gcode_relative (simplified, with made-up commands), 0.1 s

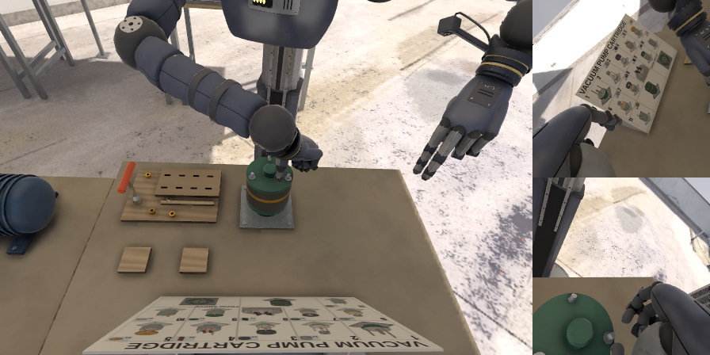R 409 123 1005, 0 0 -100, -88 48 0, 15, tips 17 26 107, 17 67 108, 7 44 74, -10 40 66, -22 39 59. L 422 370 1150, 0 0 -100, -91 42 0, 96, tips 15 12 123, 23 -105 125, 7 -106 126, -10 -40 66, -21 -39 60. Base. Camera 864 145 1490, -65 -11 -75, -23 97 6

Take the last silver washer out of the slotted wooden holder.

T1 G91 G1 X0.5 Y-2.5 Z5.5 A0.0 B0.0 C-1.9 S15.0
